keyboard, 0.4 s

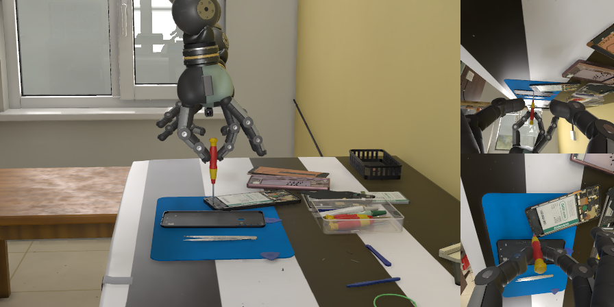R -29 251 1107, 12 99 -3, 98 -11 15, 6, tips 0 -12 144, 23 78 145, 0 11 146, -23 78 145. L -33 263 1324, 4 71 -71, 100 0 5, 29, tips 0 24 129, 23 -102 129, 0 -23 131, -23 -103 129. Base. Camera 1051, 0 22 97, 100 0 0

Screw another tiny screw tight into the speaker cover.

R> r6 x6
